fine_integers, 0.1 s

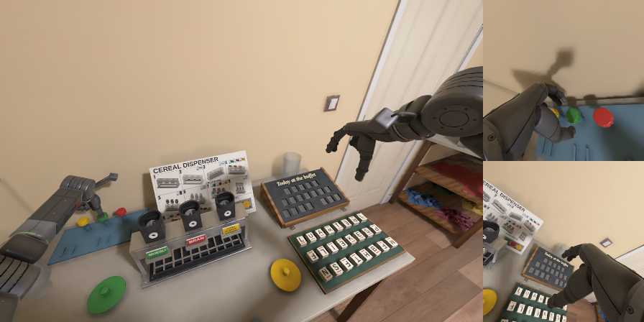R 491 -192 440, 17 5 -99, 92 36 17, 89, tips 15 -6 125, 24 98 126, 6 99 126, -10 40 66, -22 39 59. L 519 675 100, 0 -1 -100, -52 -85 1, 53, tips 15 -13 124, 24 -81 125, 6 -81 125, -10 -40 66, -22 -39 60. Base. Head 8 32. Camera 86 13 677, 84 11 -54, 13 -99 0
49125,-19231,43950,17052,24969,2006,8929,1514,-568,12456,2393,9820,12597,585,9902,12559,-984,4030,6608,-2161,3883,5914,51884,67493,10041,30181,-8500,-3,5268,1509,-1305,12433,2365,-8089,12530,633,-8056,12505,-1010,-4012,6637,-2151,-3925,5988,0,0,0,1324,5553

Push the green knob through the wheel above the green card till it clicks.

49133,-19225,43937,17055,24976,2021,8924,1519,-564,12458,2395,9908,12588,585,9958,12562,-993,4052,6603,-2140,3879,5914,51917,67473,9896,30176,-8508,3,5034,1515,-1592,12434,2364,-7848,12530,632,-7807,12507,-1018,-3952,6628,-2126,-3924,6002,3,-2,-3,1317,5553
